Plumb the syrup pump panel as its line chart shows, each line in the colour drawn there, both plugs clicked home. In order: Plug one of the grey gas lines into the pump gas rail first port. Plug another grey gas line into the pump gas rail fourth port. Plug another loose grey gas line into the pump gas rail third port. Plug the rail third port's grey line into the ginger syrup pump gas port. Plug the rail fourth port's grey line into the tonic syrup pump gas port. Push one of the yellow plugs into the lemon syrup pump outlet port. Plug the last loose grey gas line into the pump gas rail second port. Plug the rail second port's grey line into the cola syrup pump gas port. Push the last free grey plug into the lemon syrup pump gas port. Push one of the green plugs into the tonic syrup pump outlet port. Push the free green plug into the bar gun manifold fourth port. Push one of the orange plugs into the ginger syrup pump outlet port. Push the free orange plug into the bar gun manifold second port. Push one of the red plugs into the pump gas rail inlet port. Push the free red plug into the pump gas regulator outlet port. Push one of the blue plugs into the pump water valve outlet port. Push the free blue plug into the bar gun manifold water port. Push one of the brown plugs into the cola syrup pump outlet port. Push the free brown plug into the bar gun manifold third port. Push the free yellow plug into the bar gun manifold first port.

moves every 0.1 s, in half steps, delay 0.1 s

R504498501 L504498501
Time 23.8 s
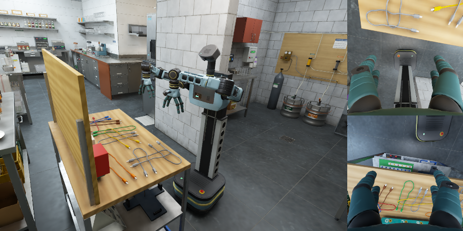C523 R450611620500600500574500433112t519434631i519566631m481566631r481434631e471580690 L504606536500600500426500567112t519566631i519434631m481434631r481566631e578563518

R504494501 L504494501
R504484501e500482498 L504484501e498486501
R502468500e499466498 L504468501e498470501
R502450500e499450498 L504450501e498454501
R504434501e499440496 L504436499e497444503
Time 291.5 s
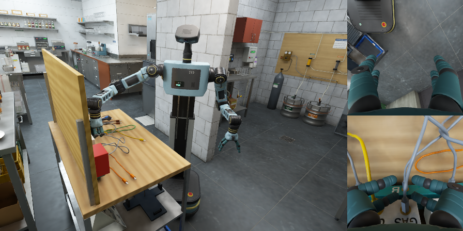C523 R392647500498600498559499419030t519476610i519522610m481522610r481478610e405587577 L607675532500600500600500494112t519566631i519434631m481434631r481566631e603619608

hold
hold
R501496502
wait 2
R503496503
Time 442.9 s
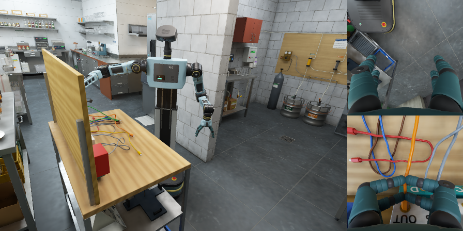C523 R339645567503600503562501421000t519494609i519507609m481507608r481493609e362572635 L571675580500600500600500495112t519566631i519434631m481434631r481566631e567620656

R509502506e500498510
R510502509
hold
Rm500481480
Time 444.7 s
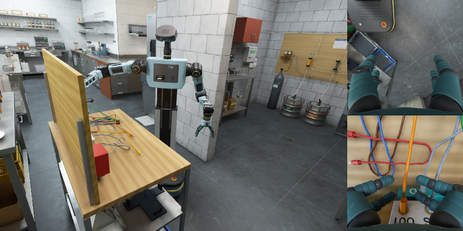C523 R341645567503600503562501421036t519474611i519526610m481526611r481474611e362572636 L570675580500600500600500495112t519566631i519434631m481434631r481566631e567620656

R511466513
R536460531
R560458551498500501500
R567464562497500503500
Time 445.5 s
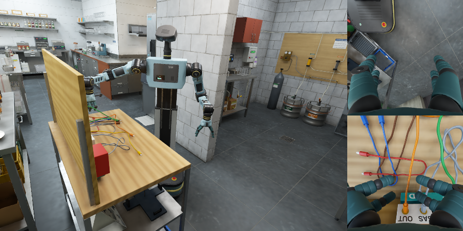C523 R353636579500600500562500422036t519474611i519526610m481526611r481474611e367583653 L571675580500600500600500495112t519566631i519434631m481434631r481566631e567620656

R512498509500500500500
hold
hold
hold
hold
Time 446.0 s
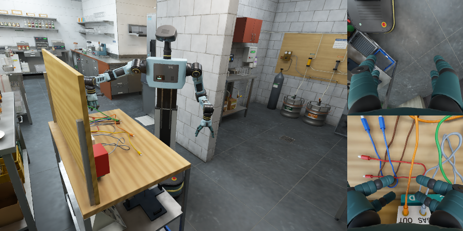C523 R355635580500600500562500422036t519474611i519526610m481526611r481474611e368584655 L570675580500600500600500495112t519566631i519434631m481434631r481566631e567620656

R502498500
Re509524496
Re518546492
Re528564486
Re533570481
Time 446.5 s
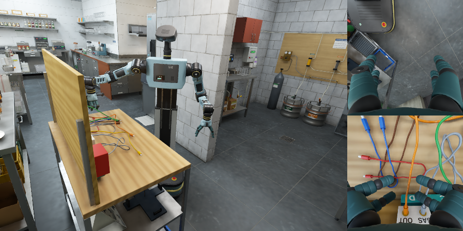C523 R355635580500600500562500422036t519474611i519526610m481526611r481474611e369587655 L570675580500600500600500495112t519566631i519434631m481434631r481566631e567620656

Re531558481
hold
hold
hold
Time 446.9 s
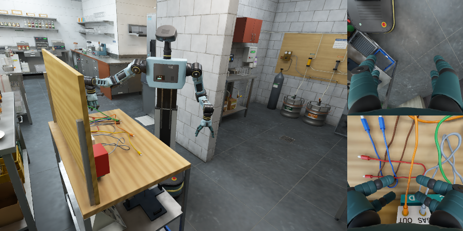C523 R355635580500600500562500422036t519474611i519526610m481526611r481474611e374597652 L571675580500600500600500495112t519566631i519434631m481434631r481566631e567620656

hold
R501474502e487480503
R504446501e474460504
R511406497500494500500e466450494
R527388492500482500500
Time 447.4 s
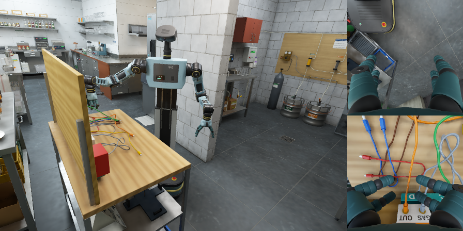C523 R355634580500600500562500422036t519474611i519526610m481526611r481474611e373595652 L570675580500600500600500495112t519566631i519434631m481434631r481566631e567620656

R558412481500458500500
R587458472500434500500
R610502463500418500500
R619524461500412498500
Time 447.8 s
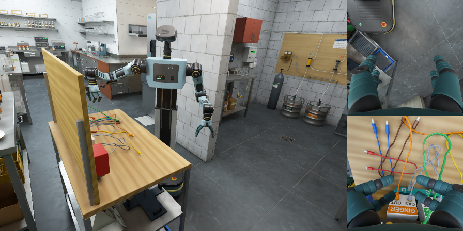C523 R363618577499600500576500435036t519474611i519526610m481526611r481474611e369589649 L570675580500600500600500495112t519566631i519434631m481434631r481566631e567620656

R621534459500410498500
R619536461500410498500
R603534465499422498500e475434451
R587528474499436498500
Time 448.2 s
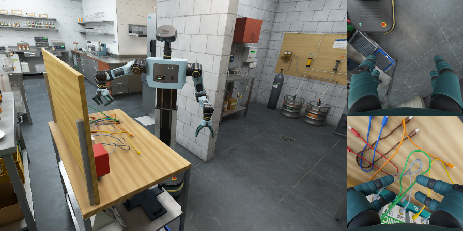C523 R382623570499600501598501479036t519474611i519526610m481526611r481474611e365582643 L570675580500600500600500495112t519566631i519434631m481434631r481566631e567620656

R571524478499448496500e483428451
R566522481499450496500e495474453
R578528474499438496500
R599534464499424498500
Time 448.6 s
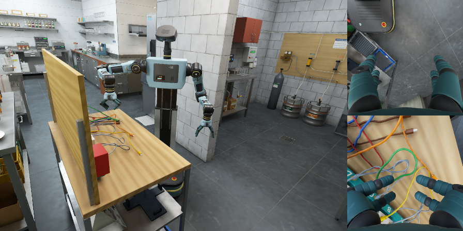C523 R395627566499600501599501514036t519474611i519526610m481526611r481474611e362571634 L571675580500600500600500495112t519566631i519434631m481434631r481566631e567620656

R617538458499414498500
R621540457498412500500
R619556459498418500500
R605574464498428500500
